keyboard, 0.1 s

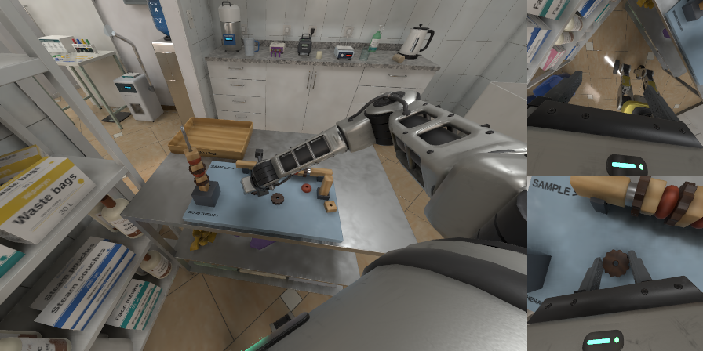R -31 503 418, -19 85 49, 93 0 36, 46. L -358 124 33, 0 100 0, 90 0 44, 110. Head -26 47. Camera 545, 0 73 69, 100 0 0

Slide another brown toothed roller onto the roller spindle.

R> a1 r14 s1 x11
